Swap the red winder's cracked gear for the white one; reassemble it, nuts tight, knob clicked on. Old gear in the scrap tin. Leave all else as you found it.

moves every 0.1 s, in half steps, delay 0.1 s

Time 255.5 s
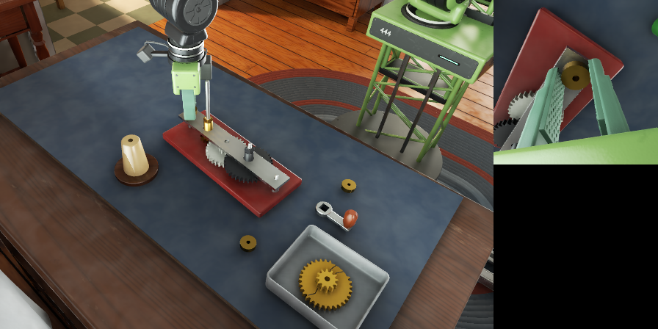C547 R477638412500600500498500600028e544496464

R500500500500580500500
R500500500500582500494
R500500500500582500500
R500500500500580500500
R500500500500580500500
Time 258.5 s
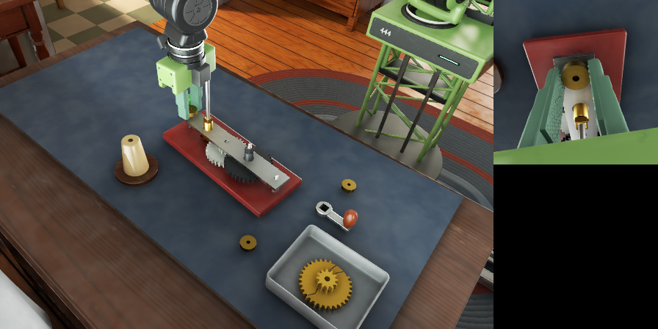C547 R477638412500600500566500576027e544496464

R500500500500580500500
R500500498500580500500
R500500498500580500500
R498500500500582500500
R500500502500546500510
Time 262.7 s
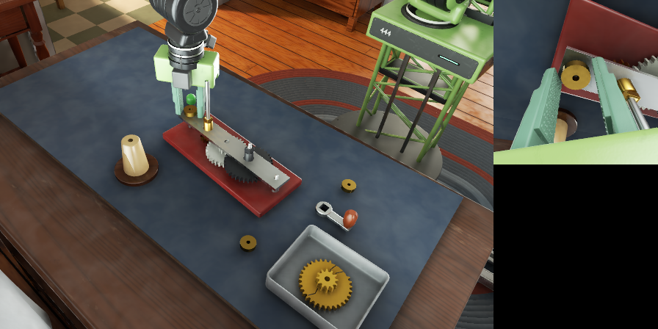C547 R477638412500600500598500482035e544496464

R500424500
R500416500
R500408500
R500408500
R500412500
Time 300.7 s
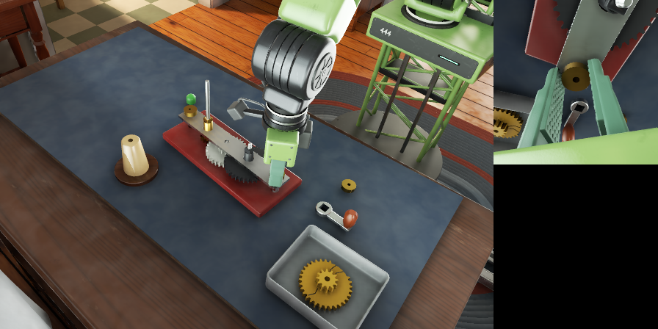C547 R519638370500600500521500598027e569496438

R500500498500582500500
R500500498500582500500
R500500498500582500500
R500498498500582500500
R498498498500582500500
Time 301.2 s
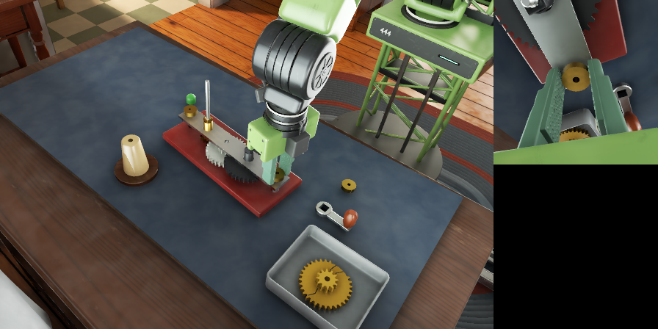C547 R519638370500600500584500555027e569496438

R498500498500582500500
R498500498500582500500
R498500498500582500500
R499500496500582500500
R499500496500580500500
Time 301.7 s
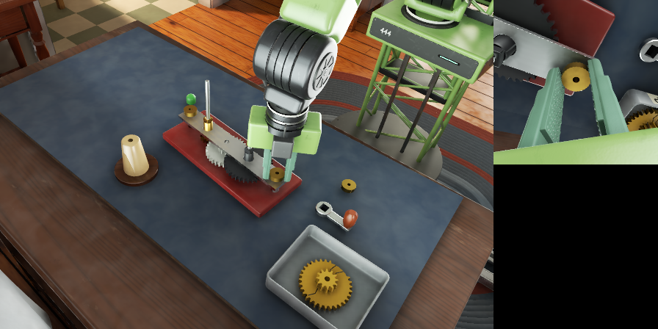C547 R520638370500600500598500481027e570496438

R498500498500580500500
R496498497500582500500
R496498497500582500500
R496498497500582500500
R496500497500582502500
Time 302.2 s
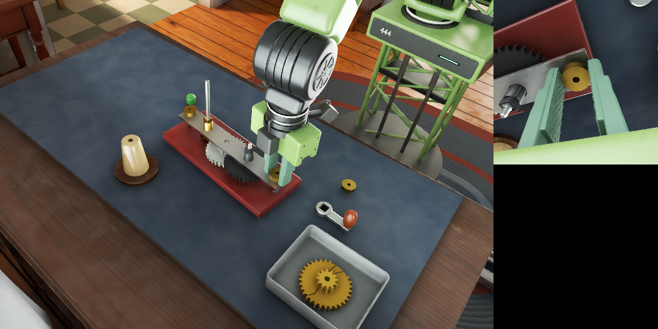C547 R520638370500600500564500423027e570496438

R496500497500582502500
R496500499500582502500
R496500499500582502500
R496500499500582502500
R496498499500582500500
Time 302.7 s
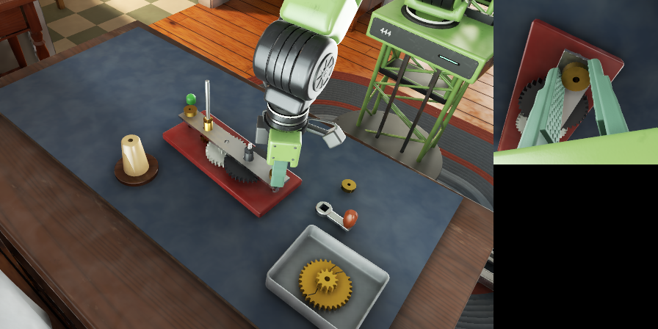C547 R520638370501600500484500401027e570496438

R496498499500582500500
R496498501500582502500
R496500501502582502500
R498500502502582500500
R498500498500582500500
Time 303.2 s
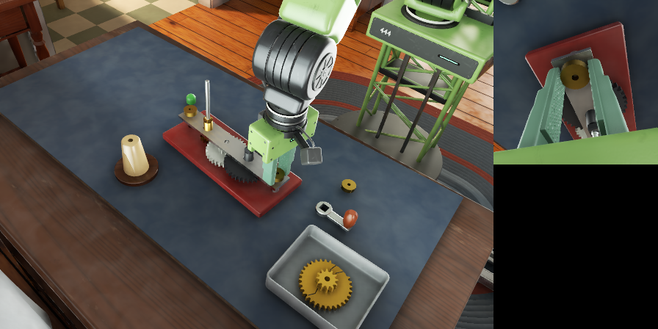C547 R519638370500600500420500440027e570496438

R498500498500584500500
R498500498500586500500
R498500498500586502500
R498500500500584502500
R498500500500574500500
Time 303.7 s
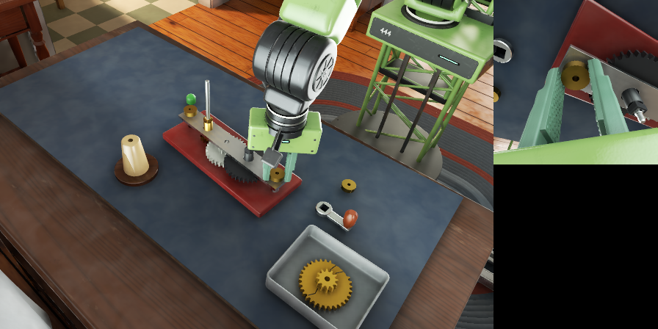C547 R520638370500600500401500512027e570496438

R498500500500544500500
R498500500500516500500
hold
hold
R500500500500500500500
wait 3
R500500500500500500510
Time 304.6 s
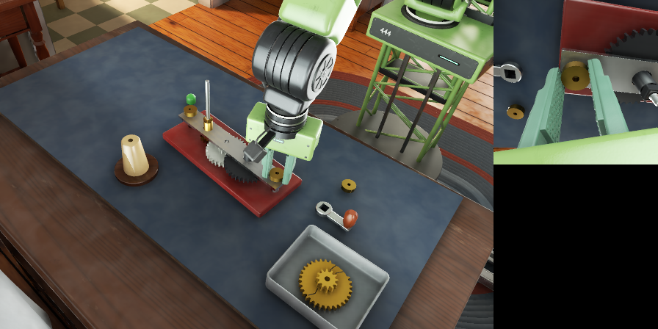C547 R520638370501600500407500538027e569496438

R500500500500500500508
hold
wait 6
R500500498
hold
hold
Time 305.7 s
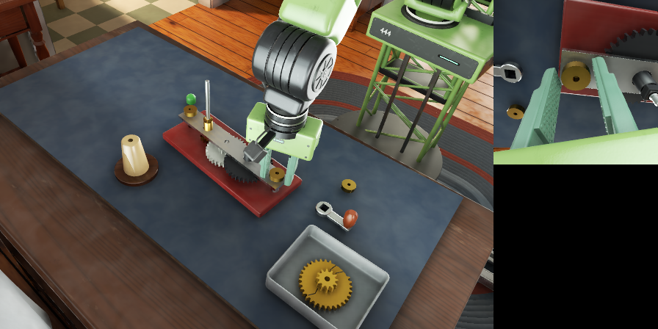C547 R520638370501600500407500538035e569496438

hold
R500478500
R500458500500498502503
R511452498500486502500
R520464494500470500500
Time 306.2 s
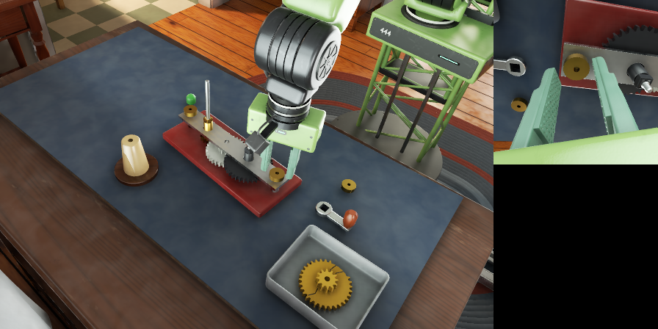C547 R520632370500600500407500536038e571494440

R531486490500454500500
R537508489500444500500
R542522486500436498500
R546522485500430498500
R548522485500428500500
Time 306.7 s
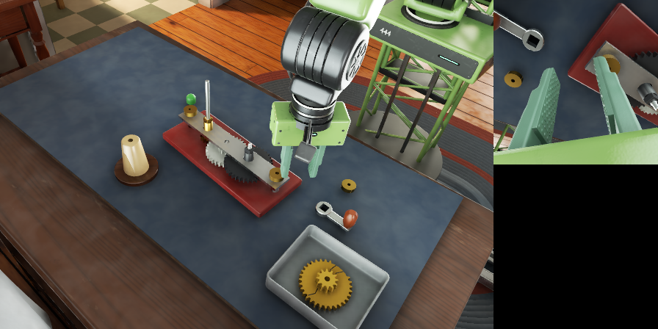C547 R529632367500600500401500487038e576491439

R548522485500430500500
R542520486500438500500
R535516489500446500500
R526512491500460500500
R517508495500474500500
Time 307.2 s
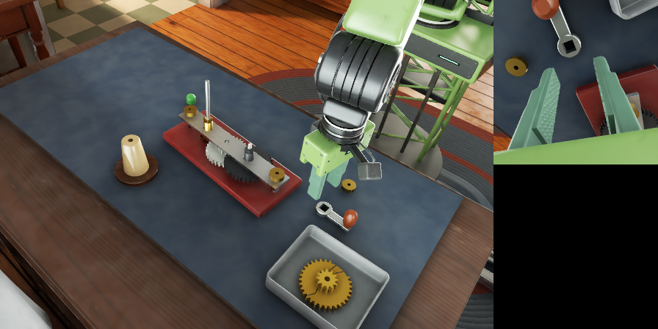C547 R540637363500600500425500434038e582493434

R509504498500486500500
hold
R500500500
hold
hold
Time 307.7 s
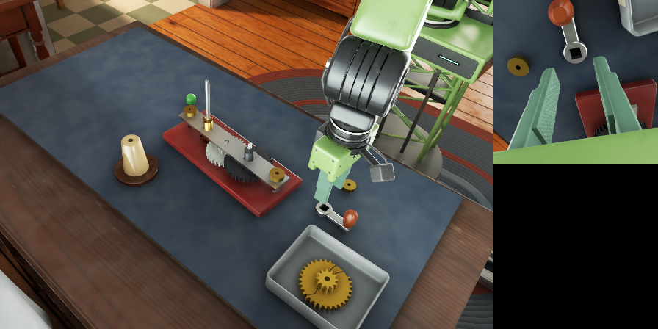C547 R542638362500600500431500428038e583493433

hold
R500518500500502500500
R500536500
R500546500500502498500
R500546500
R500542500
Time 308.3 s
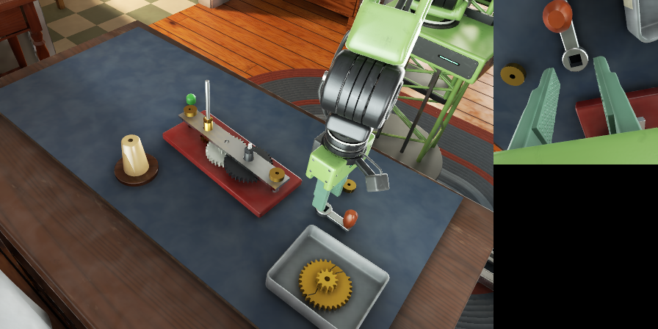C547 R542643362500600500430500429038e581496430

R500532498
R500516500
hold
R500500500
R500500500498500500462
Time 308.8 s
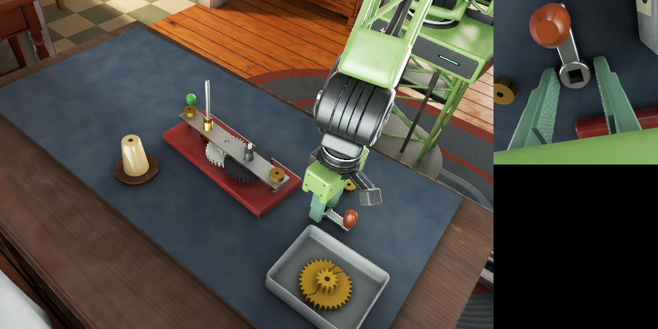C547 R542651362500600500430501429038e580500427

hold
hold
hold
hold
hold
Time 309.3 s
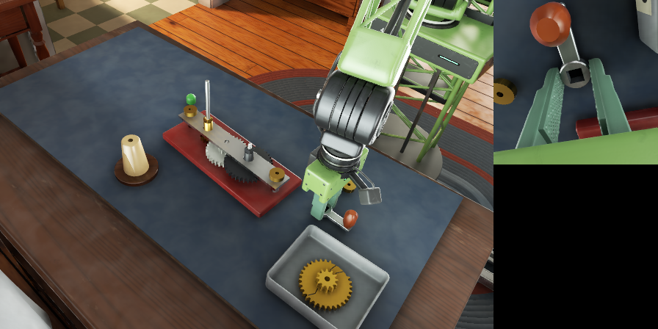C547 R542651362501600500430500429029e580500428

hold
hold
R500476500
R498450502
R481428512
R459426522
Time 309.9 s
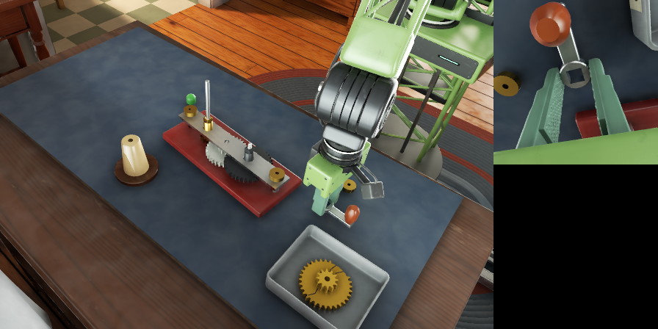C547 R542646363500600500430500429028e581497430

R436440536
R417460546502498500500
R408472553
R408472551
R415472546
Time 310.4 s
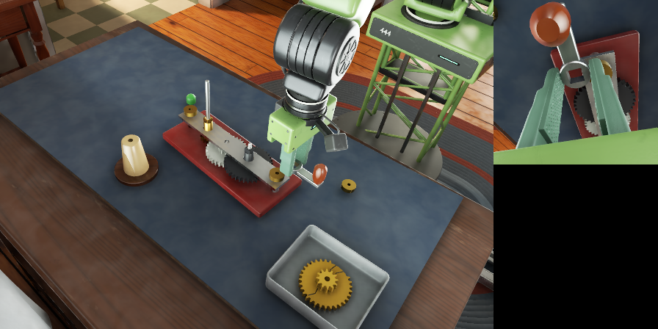C547 R524632373501600500430501428028e574490442

R428478541
R449488528
R470500516
R486504507
hold
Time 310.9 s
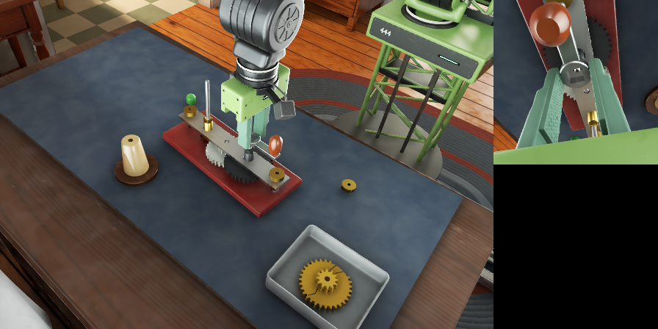C547 R507628382501600500430501428028e565490449

hold
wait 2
R502502500
R502506500
R500508500
R500510500
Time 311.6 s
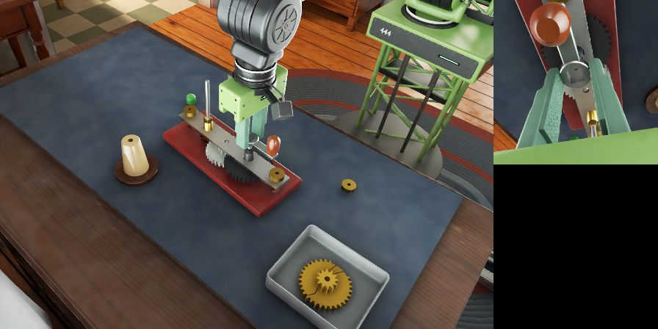C547 R507628383500600500430500428028e565490449

R500510500
R500510500
R500510500
R500510500
R500510500
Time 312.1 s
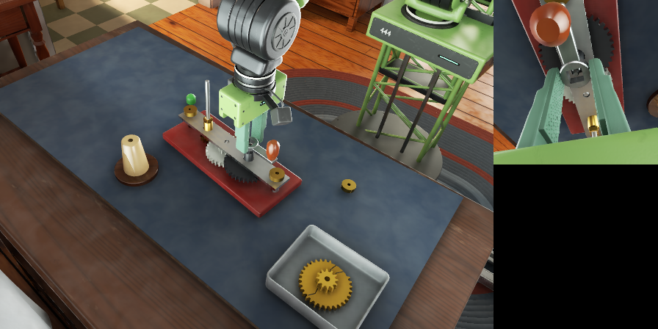C547 R507631383500600500430501428028e564492448

R500508500
R500508500
R500510500
hold
R500502500
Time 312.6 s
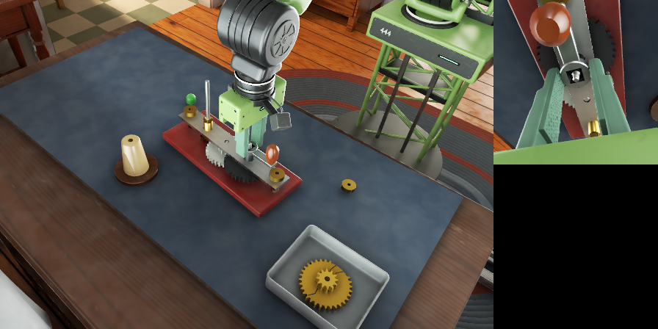C547 R507634383500600500430501428028e563493447

hold
hold
R500500500500500500510
hold
hold
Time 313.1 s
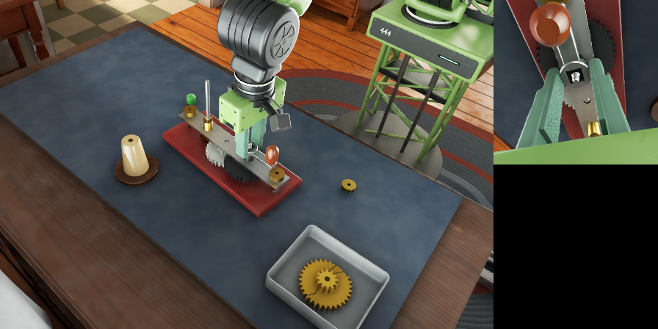C547 R507634383500600500430500428029e563493447

hold
hold
hold
R500476500
R500452500
R500428500
